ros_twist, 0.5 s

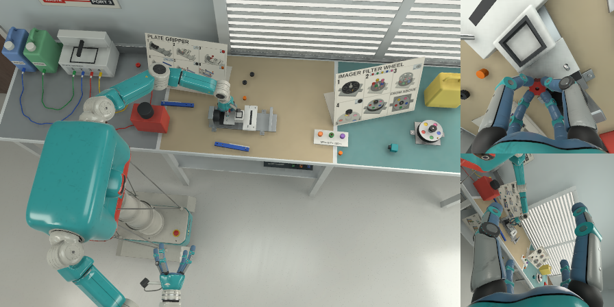R 420 -233 531, -10 99 -7, 92 12 36, 126, tips 0 -73 123, 72 0 123, 0 72 123, -72 0 123. L 495 514 66, 7 0 -100, 15 -99 1, 19, tips 0 17 123, 17 0 123, 0 -16 122, -16 0 122. Base. Camera 694 -318 1814, -9 32 -94, 99 10 -6

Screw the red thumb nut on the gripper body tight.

right_twist: {linear: {x: 0.000, y: 0.000, z: 0.000}, angular: {x: 0.00, y: 0.00, z: 0.00}}
right_gripper: {position: 0.126}
right_thumb: {thumb_x: 0.000, thumb_y: 0.000, thumb_z: 0.000}
right_index: {index_x: 0.000, index_y: 0.000, index_z: 0.000}
right_middle: {middle_x: 0.000, middle_y: 0.000, middle_z: 0.000}
right_ring: {ring_x: 0.000, ring_y: 0.000, ring_z: 0.000}
left_twist: {linear: {x: 0.000, y: -0.001, z: 0.000}, angular: {x: 0.16, y: 0.01, z: -2.11}}
left_gripper: {position: 0.004}
left_thumb: {thumb_x: 0.000, thumb_y: 0.000, thumb_z: 0.000}
left_index: {index_x: 0.000, index_y: 0.000, index_z: 0.000}
left_middle: {middle_x: 0.000, middle_y: 0.000, middle_z: 0.000}
left_ring: {ring_x: 0.000, ring_y: 0.000, ring_z: 0.000}
cmd_vel: {linear: {x: 0.000, y: 0.000}, angular: {z: 0.000}}
